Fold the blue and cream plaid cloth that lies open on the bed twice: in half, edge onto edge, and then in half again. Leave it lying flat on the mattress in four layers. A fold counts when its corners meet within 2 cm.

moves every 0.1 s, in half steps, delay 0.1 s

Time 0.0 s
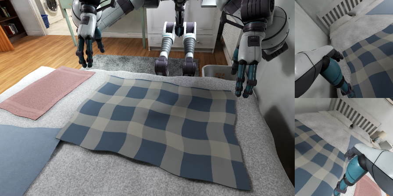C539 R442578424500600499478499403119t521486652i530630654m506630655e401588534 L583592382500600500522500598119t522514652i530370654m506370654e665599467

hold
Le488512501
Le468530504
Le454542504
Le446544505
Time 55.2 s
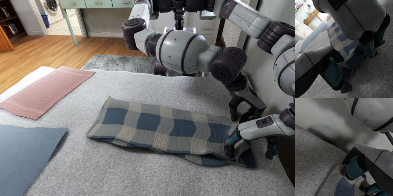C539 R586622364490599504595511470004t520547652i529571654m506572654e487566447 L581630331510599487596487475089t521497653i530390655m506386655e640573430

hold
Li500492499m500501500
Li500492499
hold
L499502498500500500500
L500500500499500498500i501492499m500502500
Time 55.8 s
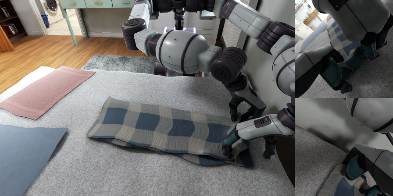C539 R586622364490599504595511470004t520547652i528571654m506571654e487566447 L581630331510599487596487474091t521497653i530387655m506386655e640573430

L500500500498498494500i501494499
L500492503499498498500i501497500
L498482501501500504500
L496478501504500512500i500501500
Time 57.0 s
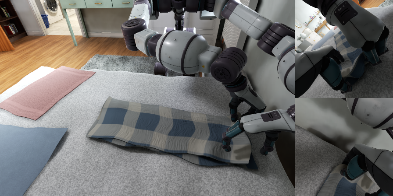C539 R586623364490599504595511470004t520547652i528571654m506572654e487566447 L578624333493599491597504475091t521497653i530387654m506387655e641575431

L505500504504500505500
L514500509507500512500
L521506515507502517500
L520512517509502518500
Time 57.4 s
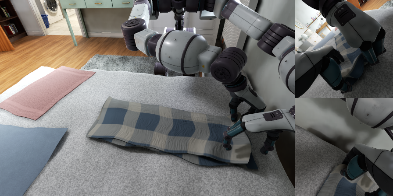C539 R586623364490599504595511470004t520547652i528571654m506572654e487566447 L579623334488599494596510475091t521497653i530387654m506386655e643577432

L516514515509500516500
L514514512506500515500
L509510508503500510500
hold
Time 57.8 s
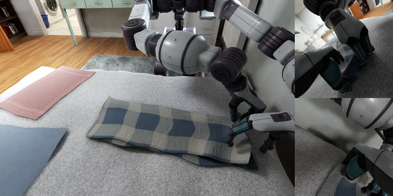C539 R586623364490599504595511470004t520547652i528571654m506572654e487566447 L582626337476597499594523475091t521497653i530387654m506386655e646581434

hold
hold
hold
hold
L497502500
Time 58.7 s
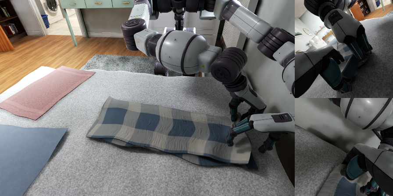C539 R586623364490599504595511470004t520547652i528571654m506572654e487566447 L582627337475597499594524475091t521497653i530387654m506386655e646581434

L486486478
L474482475
R500500500 L466484478
R500500500 L462488488e471482487
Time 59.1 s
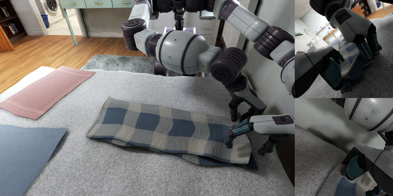C539 R586623364490599504595511470004t520547652i528571654m506572654e487566447 L577623333474597500594525476091t521497653i530387654m506386655e636577430

L459492498
L461496504
L460500507
L464500509
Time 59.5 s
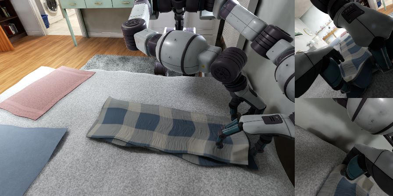C539 R586623364490599504595511470004t520547652i528571654m506572654e487566447 L568622333475597500594524475091t521497653i530387654m506386655e634577429

L469498508
L474496505
L478492504
L485486503
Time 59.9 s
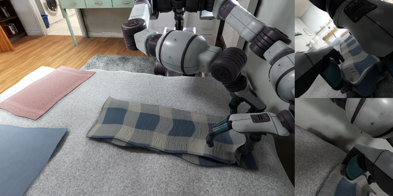C539 R586623364490599504595511470004t520547652i528571654m506572654e487566447 L562622334475597500594524476091t521497653i530387654m506386655e633578429

L492480503
L500476500
L508472497
L521474495500500497500
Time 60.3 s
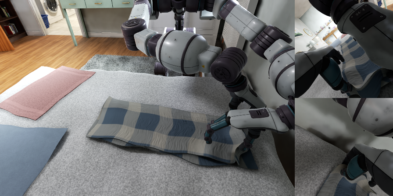C539 R586623364490599504595511470004t520547652i528571654m506572654e487566447 L562616335475597499594524476091t521497653i530387654m506386655e633576429

L532480494500500493500e512476499
L544492492497500490500e517476500
L553502491496500488500
L553514491497500485500
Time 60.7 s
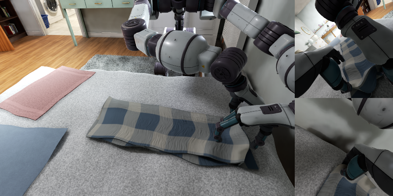C539 R586622364490599504595511470004t520547652i528571654m506572654e487566447 L571614333481598498595517475091t521497653i530387654m506386655e636572429

L548520492497500485500
L535520494496500488500
R500500500 L522516496498500491500
L507510500498500494500
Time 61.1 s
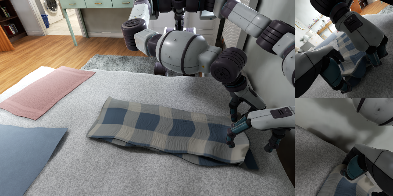C539 R586623364490599504595511470004t520547652i528571654m506572654e487566447 L580619331490599496596509475091t521497653i530387654m506386655e638571429

hold
hold
L502500499
hold
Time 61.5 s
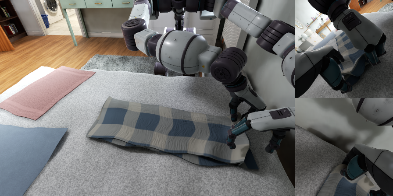C539 R586623364490599504595511470004t520547652i528571654m506572654e487566447 L580619331491599495597507475091t521497653i530387654m506386655e638571429

L500500500501500502500t500498500i500503500m500502500
L493500500498502511500m500501500
L487504499495504521500t500491501i500507501m500503500
L483506500499506526500t500498500i500503500
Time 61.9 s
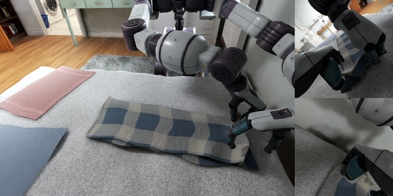C539 R586623364490599504595511470004t520547652i528571654m506572654e487566447 L578619331484598494595514473086t522495653i530390654m506388655e639573430

L477508502505506526500t500496500i500504500m500505500
L470506503506508525500m500505500
L469504505507510522500t500498500i500503500m500501500
L468500506507508517500t500487500i500510500m500504500
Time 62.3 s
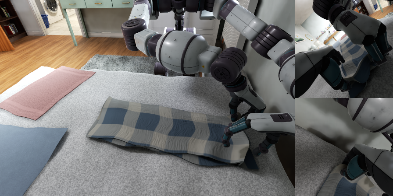C539 R586623364490599504595511470004t520547652i528571654m506572654e487566447 L572620332465594499589533469077t522491653i530394654m506393655e631576428

L468500506505504511500t500499500i500503500m500503500
L468500506t500497500i500503500m500505500
L470502507t500499500i500501500m500505500
L472504506i500503500m500505500e499504498
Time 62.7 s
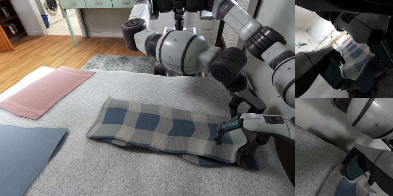C539 R586623364490599504595511470004t520547652i528571654m506572654e487566447 L565620334461592502587538468068t522486654i530399654m506397655e627578428

L474504505t500497500m500505500e499502498
L474502505t500496500i500504500m500502500e497502500
L476502505t500489499i500508500m500504499e497506500
L482502503t500499500i501500500m500501500
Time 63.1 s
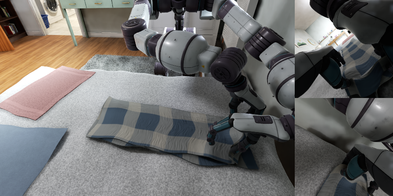C539 R586623364490599504595511470004t520547652i528571654m506572654e487566447 L559621335461592502587538468057t522481653i530404655m506402655e627578428

L490500503i500497500
L494494502m500499500
L496488501i500498500
L497480500
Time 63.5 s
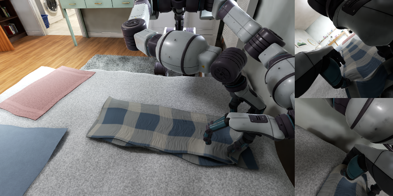C539 R586623364490599504595511470004t520547652i528571654m506572654e487566447 L557620335461592502587538468060t521482654i530402654m506402654e627579428

L498474501500502500500t500502500i500499500m500499500
L503464500499502498500t500503500i500498500m500497500
L509460498499500496500t500501500i500499500m500499500
L529468496497496490500t500504500i500496500m500496500
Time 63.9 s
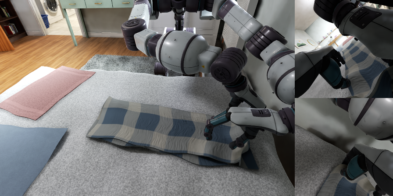C539 R586623364490599504595511470004t520547652i528571654m506572654e487566447 L558612335462593502587536467063t521484654i530400654m506400654e628576427

L548484492494492485500t500501500i500498500m500499500
L564500490493490480500t500505500i500495500m500495500e553484511
L569514489492490476500t500501500i500499500m500499500e550484510
L563526491492492476500t500505500i500496500m500496500e542490509
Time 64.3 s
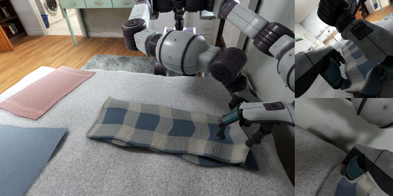C539 R585623364490599504595511470004t520547652i528571654m506572654e487566447 L571612333476597495594521472070t521487654i530396655m506397654e638572429

L551534492493492478500t500502500i500499500m500499500
L532530494495494484500t500505499i500495500m500495500
L519520499497498490500t500507499i500493500m500493500
L507510500498500494500t500508500i500492500m500492500
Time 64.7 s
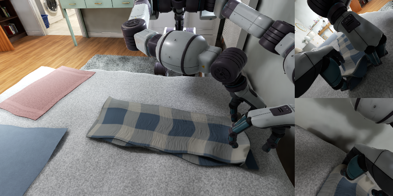C539 R586623364490599504595511470004t520547652i528571654m506572654e487566447 L579618331489599490596508475079t521492653i530392655m506392654e643572431

L503502500
hold
hold
R503498500
R504498499t503512495i501496498m500502499
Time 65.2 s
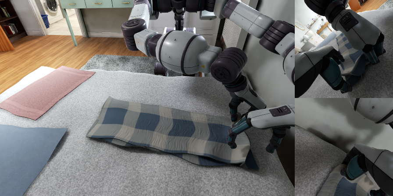C539 R586623364490599504595511470004t520547652i528571654m506572654e487566447 L580618331490599490597507475090t521498653i530387655m506387654e643572431

R506498498t501480502i501522503m500521502
R506498498t501458501i501539501m500537501
R507496500t501453501i500539501m501533501
R506496498t500469499i500524498
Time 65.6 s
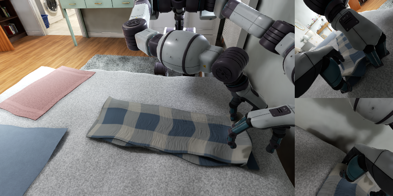C539 R587622363490599504595511470056t521522654i530599656m505598656e489566447 L580618331490599490597507475090t521498653i530387655m506387654e643572431

R506494498t500489499i500508499m500510499
R506494498
R506492498
R506488498
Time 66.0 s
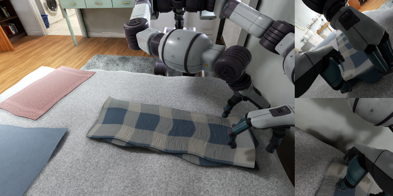C539 R588621363490599504595511470090t521502653i530613655m506613655e490565446 L580618331490599490597507475090t521498653i530387655m506387654e643572431

R506480498
R504474499
R503462500
R502452499e499468498
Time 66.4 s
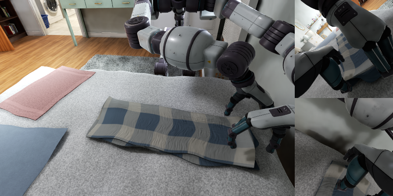C539 R589616363490599504595511470090t521503653i530613655m506613655e491562446 L580618331490599490597507475090t521498653i530387655m506387654e643572431

R497444500e493446498
R490444503e484444499
R468450506e465470503
R443464510e442494508
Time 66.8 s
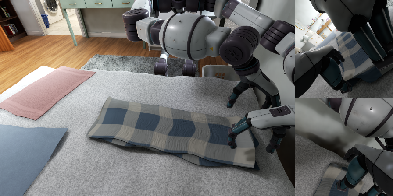C539 R588605363489599503595511470090t521503653i530613655m506613655e487553446 L580618331490599490596507475090t521498653i530387655m506387654e643572431

R419476512500500497500e419502512
R408484513e409504518
R402490515500498497500e408508523
R400496516500498497500e409510528
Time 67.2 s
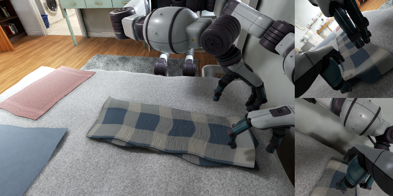C539 R571600366491600503595510470090t521503653i530613655m506613655e469554449 L580619331490599490597507475090t521498653i530387655m506387654e643572431

R400502516500500497500e411510531
R400506516500500497500e417512532
R399508515500498497500e420514534
R399508515e426512535
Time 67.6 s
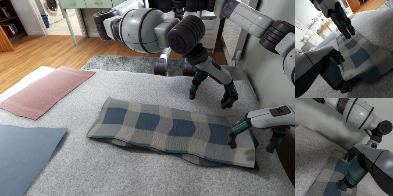C539 R549600369493600501595507470090t521503653i530613655m506613655e450556457 L580618331490599490597507475090t521498653i530387655m506387654e643572431

R400512516500498497500e428516538
R402512515e432514540
R400514516500500497500e437516539
R403516517e439516542
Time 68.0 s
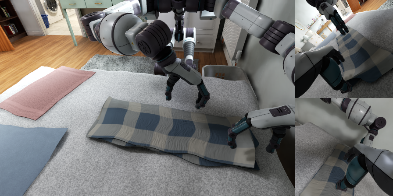C539 R528602373495600501596505471090t521503653i530613655m506613655e434560466 L580618331490599490597507475090t521498653i530387655m506387654e643572431

R402518515500500497500e444516541
R402520515e446516545
R402522515500498497500e449516545
R405524516e453514544
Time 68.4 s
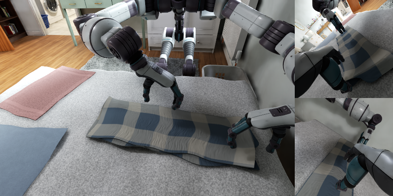C539 R507606376497600500596503472090t521503653i530613655m506613655e422563475 L580618331490599490597507475090t521498653i530387655m506387654e643572431

R403528517e456516545
R405526516502500499500e459516545
R407530516500500497500e462516543
R410532516e465514540
